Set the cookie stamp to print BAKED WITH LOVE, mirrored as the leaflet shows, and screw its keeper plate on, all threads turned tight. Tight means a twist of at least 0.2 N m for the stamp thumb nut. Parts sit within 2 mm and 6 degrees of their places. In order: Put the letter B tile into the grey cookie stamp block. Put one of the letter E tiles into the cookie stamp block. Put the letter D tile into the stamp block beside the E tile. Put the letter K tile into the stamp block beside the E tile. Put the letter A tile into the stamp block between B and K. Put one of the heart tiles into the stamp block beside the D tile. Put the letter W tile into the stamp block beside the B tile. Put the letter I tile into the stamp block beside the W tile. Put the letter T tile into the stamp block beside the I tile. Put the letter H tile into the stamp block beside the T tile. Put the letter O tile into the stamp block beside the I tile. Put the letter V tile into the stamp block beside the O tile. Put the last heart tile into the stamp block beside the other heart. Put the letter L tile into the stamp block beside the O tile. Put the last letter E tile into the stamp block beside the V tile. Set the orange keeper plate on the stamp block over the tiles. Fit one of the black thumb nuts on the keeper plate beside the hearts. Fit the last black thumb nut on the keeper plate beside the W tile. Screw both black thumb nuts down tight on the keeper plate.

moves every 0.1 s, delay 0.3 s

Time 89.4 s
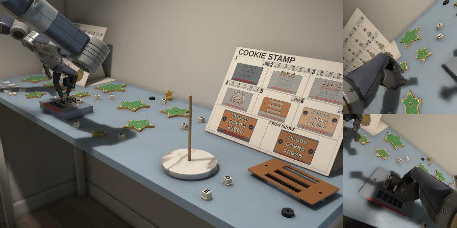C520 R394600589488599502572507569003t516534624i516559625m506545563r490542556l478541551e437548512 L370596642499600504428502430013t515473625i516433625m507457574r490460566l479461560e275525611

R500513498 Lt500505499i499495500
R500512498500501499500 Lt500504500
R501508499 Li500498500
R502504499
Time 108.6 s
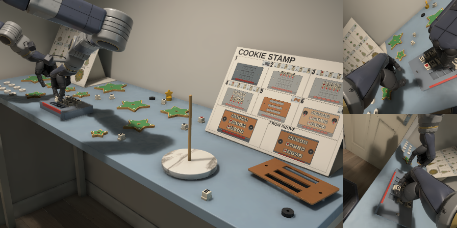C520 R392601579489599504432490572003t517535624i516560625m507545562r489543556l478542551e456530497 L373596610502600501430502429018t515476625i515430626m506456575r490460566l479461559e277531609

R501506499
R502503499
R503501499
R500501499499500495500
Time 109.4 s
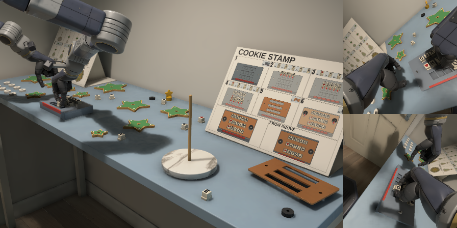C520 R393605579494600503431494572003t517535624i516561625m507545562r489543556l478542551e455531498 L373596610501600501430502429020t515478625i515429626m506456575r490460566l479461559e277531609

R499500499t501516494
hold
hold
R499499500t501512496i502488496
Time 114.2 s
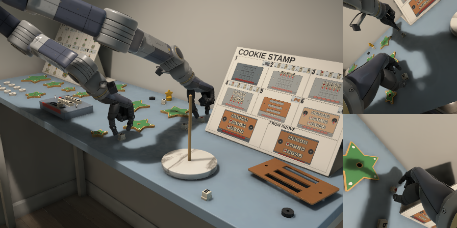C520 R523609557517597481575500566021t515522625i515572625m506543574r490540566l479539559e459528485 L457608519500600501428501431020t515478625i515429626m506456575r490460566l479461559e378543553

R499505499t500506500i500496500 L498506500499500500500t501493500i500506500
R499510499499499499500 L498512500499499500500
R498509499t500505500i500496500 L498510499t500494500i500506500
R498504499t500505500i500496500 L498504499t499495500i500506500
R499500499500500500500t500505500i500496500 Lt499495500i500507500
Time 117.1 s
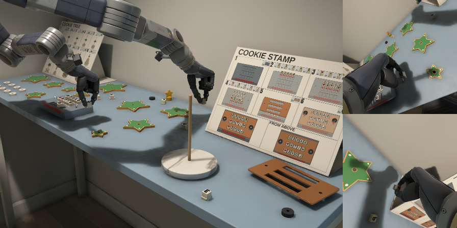C520 R523595557517596480574500567002t516536624i515562625m506545563r490542556l478542551e462521481 L421595553495600501428497430003t515466624i517441626m507455563r490457556l478458551e347561585

L460500535501500503500e456496521
L461501535501500503500e458487528
L460503537501500503500e454483527
L465507531
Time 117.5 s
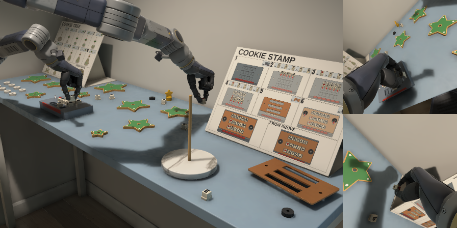C520 R522595557518596480574500567002t516536624i515562625m506545563r490542556l478542551e462521481 L403595569492600502428495431003t515466624i517441626m507455563r490457556l478458551e325563592

L476512520500500502500
L487512509
Lt504483494
hold
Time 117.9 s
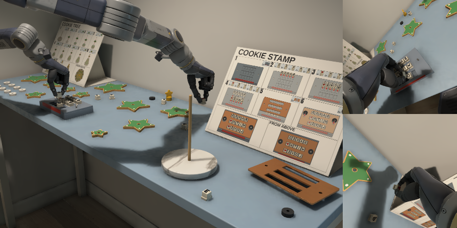C520 R522595557518596480574500567002t516536624i515562625m506545563r490542556l478542551e462521481 L389598582489599502428494431003t515466624i517441626m507455563r490457556l478458551e307556601

hold
L499500500
hold
hold
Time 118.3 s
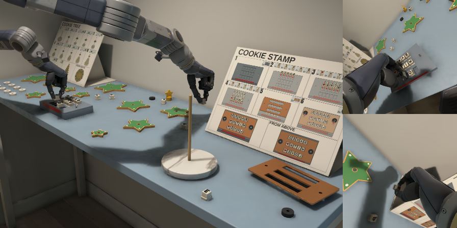C520 R523595557518596480574500567002t516536624i515562625m506545563r490542556l478542551e462521481 L388600583488599502428493431003t516466624i517441626m507455563r490457556l478458551e306556601

R499499498
hold
hold
L499501499
L499507499502501500500
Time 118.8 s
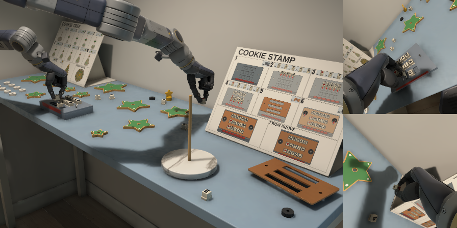C520 R523595556518596480574500567002t516536624i515562625m506545563r490542556l478542551e462521481 L388600583488599502428493431003t517466624i517441626m507455563r490457556l478458551e306556601

L499513498504502501500
L498512498
L499508499
L501504500501500500500
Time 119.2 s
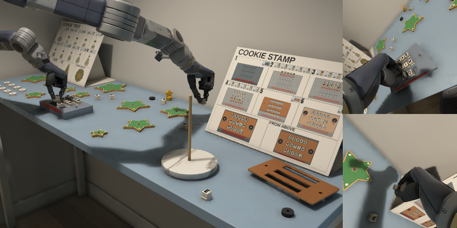C520 R523595556518596480574500567002t516536624i515562625m506545563r490542556l478542551e462521481 L388602583488599504428494431003t517466624i517441626m507455563r490457556l478458551e307556601

L502501500500500499500
L500501500499500494500
L496502501498500490500
L495502500498500491500
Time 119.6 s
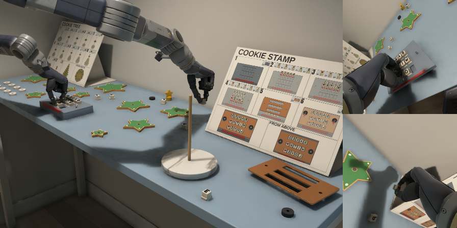C520 R523595556518596480574500567002t516536624i515562625m506545563r490542556l478542551e462521481 L389605583487599507427495432003t517466624i517441626m507455563r490457556l478458551e307556601

L496503500499500495500
hold
L499501499500500499500t501483494i502517493
hold
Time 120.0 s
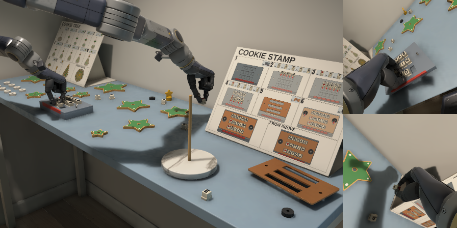C520 R522595556518596480574500567002t516536624i515562625m506545563r490542556l478542551e462521481 L388606583498600504427501432003t517466624i517441626m507455563r490457556l478458551e302553603

hold
R486499502501496500500 L498501500t501487496i502513495
R471499506501491500500 L497501499t501496499i501505499
R457499508501486500500t501515495i503483494r499501500 L497500498t500501500i500499500
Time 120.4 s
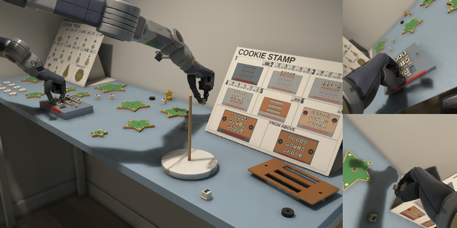C520 R523595556518596480574500567002t516536624i515562625m506545563r490542556l478542551e462521481 L388606583500600504427503432003t516466624i516441626m507455563r490457556l478458551e301553603

R447499510501483500500e499502483 L497498498t500503500i500499500
R441499512501481500500e499500486 L498494499t500504500i500498499
R438499513501481500500e498502489 L498488500t500505500i500497499
R437500513502481501500e497505492 L499483500t500505500i500494500m500502503r500502504l500502504
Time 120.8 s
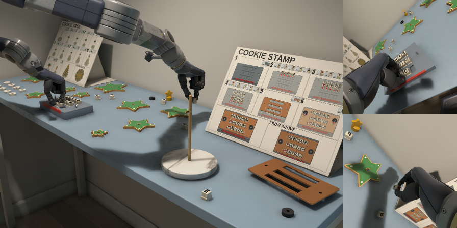C520 R509595560520597485563499578002t515536624i515561625m506545563r490542556l478542551e462522473 L388606582500600504427503432005t516467624i516438626m507455563r490457556l478458551e300553603

R438500512502480501500e498504496 L500481501500501500500i499496500m500501503l500501503
R439500513501480501500e499503500 L507482506500507500500m500501507r500502507l501502506
R439500513501480501500e500502505 L516486513499515501500m500500505
R438500513502480501500e500502508 L528493521499527501500t499500500m500500503l500500503
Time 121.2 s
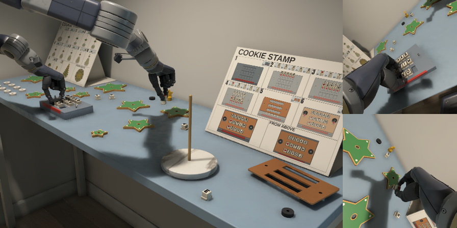C520 R483595566524597494538497592002t515536624i516561625m506545563r489543556l478542551e461524469 L388601582500600504427503432013t516473624i516434625m507456564r490458558l478460553e301552604

R440500512501481501500 L536498528499535500500m500500502r500500502l500500502
R445499512501482501500 L535498530499535499500m500500502r500500502l500500502e517446541
R450499510501484501500 L530498529499533499500r500500502e524439538
R457500508501486501500 L525498525499529499500m500500502e528439530
